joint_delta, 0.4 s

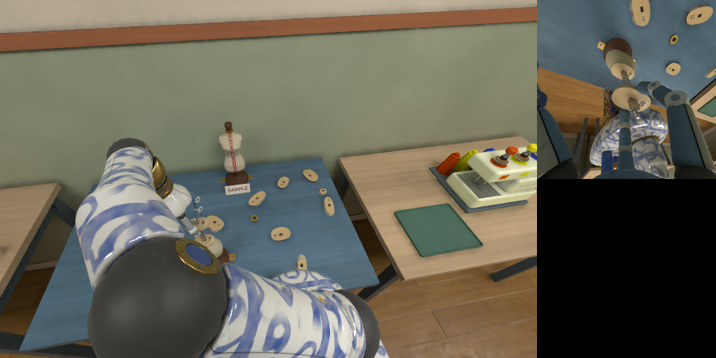R joints -95 36 -64 99 24 74 115, 353 296 264, -2 -20 -98, -1 -98 20, 96, tips 0 -111 127, 26 11 149, -26 12 149. Torso joints 541. Base. Camera 17 140 802, 65 -10 -76, -15 -99 0

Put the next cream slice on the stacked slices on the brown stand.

R520641526416474575541485t500500500i489499497m511498497 B500500500
